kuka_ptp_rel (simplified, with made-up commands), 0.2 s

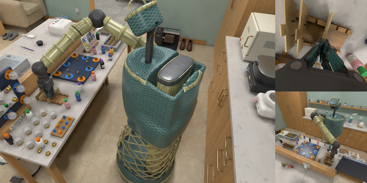R joints 120 -16 65 83 126 65 -28, 576 392 53, 0 0 -100, -93 -38 0, 4. Torso joints 557. Base. Camera -458 755 1015, 43 -57 -70, -78 -63 2

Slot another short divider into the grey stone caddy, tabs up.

GRIP(0.0)
